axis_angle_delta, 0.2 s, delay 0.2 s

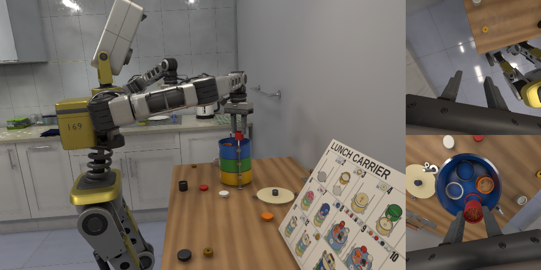R 535 -18 209, 0 0 -100, -59 80 0, 34. L 311 280 281, 0 0 -100, -64 -76 0, 43. Base. Camera 138 -1103 481, 21 95 -24, 97 -23 -6

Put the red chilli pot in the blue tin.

right position: 0.1 -0.1 -3.1; rotation: 0.57 -0.54 -0.62 0.3; gripper: 2.4
left position: 0.0 0.0 0.0
base: 0.0 0.0 0.0
